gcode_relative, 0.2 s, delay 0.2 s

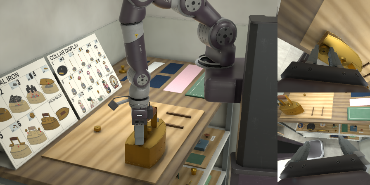R 351 -81 263, -1 68 -73, 100 1 -1, 94. L -60 429 110, 0 -1 -100, 98 19 0, 34. Base. Camera -1384 240 818, 92 13 -37, 14 -99 1

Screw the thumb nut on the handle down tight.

T2 G91 G1 X0.0 Y0.0 Z0.0 A0.0 B0.0 C-10.6 S17.0
